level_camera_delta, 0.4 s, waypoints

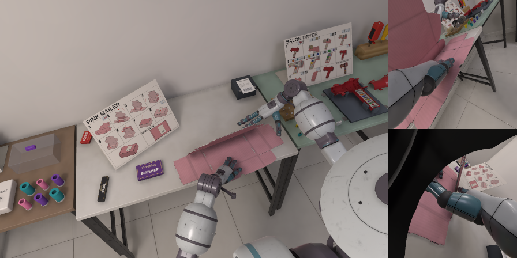R 248 1117 942, -10 98 16, -97 -6 -25, 112, tips 150 54 53, 48 183 111, 6 190 126. L 23 1187 632, 2 100 7, -36 7 -93, 35, tips 73 -128 92, 38 -177 120, 6 -189 127. Base. Camera 2029, -8 77 64, 99 11 0

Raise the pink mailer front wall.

R516515558487512502497t500501500i479495507m500500500 L500511498491501502485t499500500i500500499m502515514 B500500500
